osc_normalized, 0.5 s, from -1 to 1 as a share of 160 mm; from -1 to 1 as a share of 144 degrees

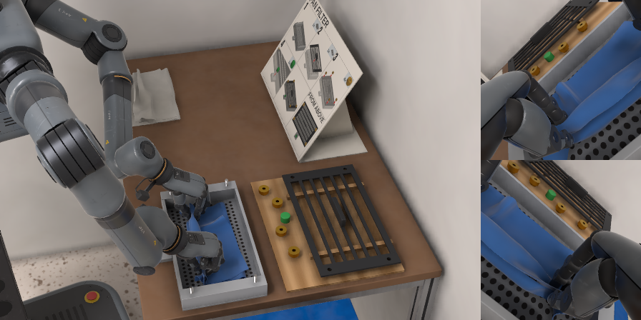R 333 -422 31, 5 0 -100, 99 -13 5, 0, tips 16 34 124, 24 51 125, 6 51 124, -14 42 56. L 376 -259 31, 7 -1 -100, -94 34 -7, 0, tips 16 -34 124, 24 -50 125, 6 -52 126, -13 -48 121. Base. Camera -52 -1447 1307, 32 68 -66, 90 -43 -1

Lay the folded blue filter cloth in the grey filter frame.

[0.002, 0.000, 0.002, -0.002, -0.002, 0.000, 0.45, -0.006, -0.178, 0.037, 0.020, 0.180, 0.023, 0.000, 0.155, 0.025, 0.000, -0.014, 0.058, 0.000, 0.000, 0.000, 0.000, 0.000, 0.000, 0.47, -0.008, 0.200, 0.039, 0.018, -0.188, 0.029, 0.000, -0.150, 0.010, -0.011, -0.154, 0.006, 0.000, 0.000, 0.000]
